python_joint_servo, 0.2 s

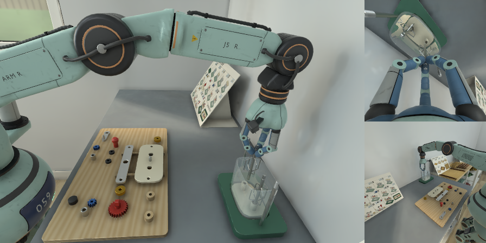R joints 1 59 34 1 83 -107, 689 -12 174, 0 1 -100, -27 96 1, 4, tips 0 -9 146, 8 5 146, -9 5 146. Torso joints 313. Base. Camera 442 -410 492, 9 86 -49, 100 -8 4
arm.servo_j([0.022, 1.030, 0.588, 0.015, 1.441, -1.865])
arm.gripper.move(0.004)
arm.move_thumb(0.000, -0.009, 0.146)
arm.move_index(0.008, 0.005, 0.146)
arm.move_middle(-0.009, 0.005, 0.146)
torso.move(0.313)
base.move(0.000, 0.000, 0.000)

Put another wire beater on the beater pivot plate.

arm.servo_j([0.025, 1.011, 0.637, 0.018, 1.410, -1.869])
arm.gripper.move(0.000)
arm.move_thumb(0.000, -0.005, 0.144)
arm.move_index(0.002, 0.002, 0.143)
arm.move_middle(-0.003, 0.001, 0.142)
